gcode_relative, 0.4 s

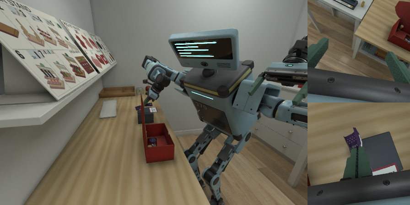R 469 -223 143, 47 -40 -79, -46 -87 17, 2. L 285 376 338, 74 0 -67, -4 -100 -5, 110. Base. Camera 812 566 478, -44 -83 -35, -88 47 -1

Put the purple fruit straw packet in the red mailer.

T1 G91 G1 X-13.0 Y63.6 Z5.8 A1.1 B3.0 C16.4 S4.6
